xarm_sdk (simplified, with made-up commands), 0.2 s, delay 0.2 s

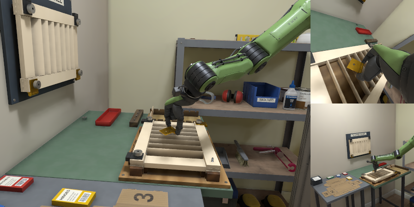R 379 -605 99, -6 -2 -100, -61 -79 5, 21, tips 15 21 124, 15 70 125, 6 45 63, -10 43 56. Base. Camera 1107 -366 364, -90 -38 -23, -40 92 4
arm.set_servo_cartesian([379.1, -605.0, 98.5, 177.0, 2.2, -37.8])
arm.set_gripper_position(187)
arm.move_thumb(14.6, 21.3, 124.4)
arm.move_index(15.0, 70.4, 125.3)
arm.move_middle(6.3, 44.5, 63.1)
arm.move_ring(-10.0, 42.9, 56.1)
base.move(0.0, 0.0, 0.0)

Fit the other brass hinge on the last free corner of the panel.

arm.set_servo_cartesian([416.6, -514.2, 98.9, 181.7, 4.6, -50.1])
arm.set_gripper_position(55)
arm.move_thumb(15.9, 38.8, 120.3)
arm.move_index(17.4, 52.6, 120.5)
arm.move_middle(6.3, 44.6, 63.1)
arm.move_ring(-10.0, 42.1, 56.6)
base.move(-0.1, 0.0, 0.0)
